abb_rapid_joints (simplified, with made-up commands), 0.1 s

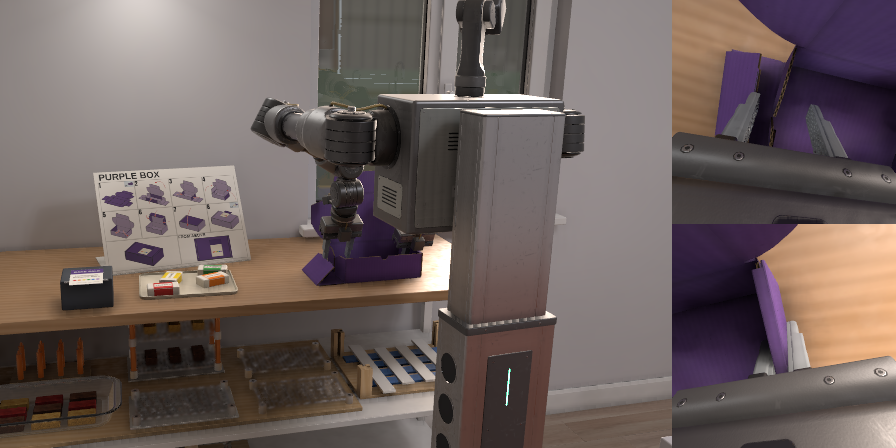R joints 83 15 -116 98 -60 -34 -7, 546 -126 20, 40 -1 -92, -4 -100 -1, 9. L joints 91 11 -120 101 -58 -27 -4, 548 96 61, 39 -3 -92, -4 -100 2, 55. Torso joints 759. Base. Camera -1327 832 647, 90 -35 -24, -36 -93 3
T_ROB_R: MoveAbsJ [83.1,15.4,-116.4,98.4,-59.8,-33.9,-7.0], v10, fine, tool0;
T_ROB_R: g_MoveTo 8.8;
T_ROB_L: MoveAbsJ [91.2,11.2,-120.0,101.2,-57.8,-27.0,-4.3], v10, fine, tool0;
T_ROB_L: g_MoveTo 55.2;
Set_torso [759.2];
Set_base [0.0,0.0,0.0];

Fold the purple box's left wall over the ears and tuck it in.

T_ROB_R: MoveAbsJ [81.9,15.8,-117.7,98.9,-58.2,-38.7,-7.1], v60, fine, tool0;
T_ROB_R: g_MoveTo 0.0;
T_ROB_L: MoveAbsJ [95.7,13.5,-119.4,104.8,-60.6,-21.1,-3.0], v200, fine, tool0;
T_ROB_L: g_MoveTo 56.1;
Set_torso [760.6];
